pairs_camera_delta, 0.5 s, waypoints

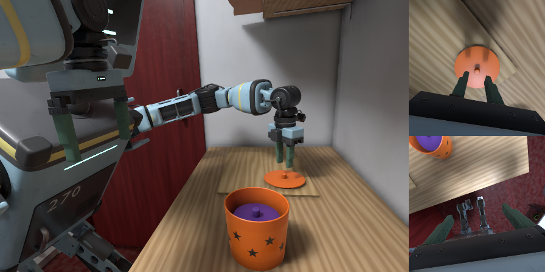R -178 11 397, 8 96 26, -33 27 -90, 110. L 263 83 746, 8 96 26, 36 22 -90, 36. Base. Camera 372, -8 -96 -26

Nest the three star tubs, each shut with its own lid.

L: position x=+3 y=+39 z=+9 rotation rx=-0.4 ry=+0.3 rz=-0.1 | base forward=+0 left=+0 turn_left=+0.0
